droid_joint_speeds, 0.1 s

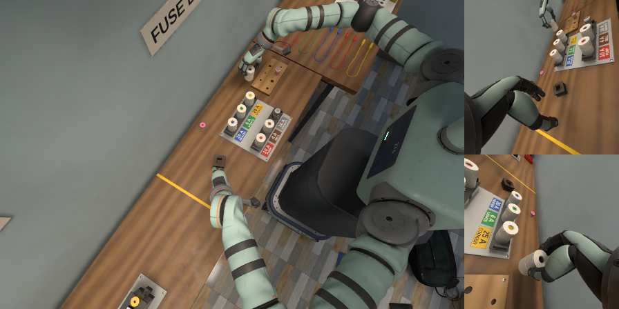R joints 70 52 -58 81 106 -63 -1, 593 -145 116, 0 0 -100, 56 83 0, 28, tips 13 18 104, 18 59 105, 3 58 105. L joints 67 97 -71 120 107 -42 8, 450 302 151, 0 0 -100, -76 65 0, 46, tips 13 -10 104, 18 -69 105, 4 -69 105. Torso joints 250. Base. Camera 370 397 860, 14 -27 -95, -86 -51 2

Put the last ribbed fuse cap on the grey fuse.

[-0.04, 0.01, 0.11, 0.15, 0.41, -0.30, -0.54, 0.84, 0.000, 0.000, 0.000, 0.000, 0.000, 0.000, 0.000, 0.000, 0.000, 0.00, 0.00, 0.00, 0.00, 0.00, 0.00, 0.00, 0.43, 0.000, 0.000, 0.000, 0.000, 0.000, 0.000, 0.000, 0.000, 0.000, 0.000, 0.000, 0.000, 0.00]
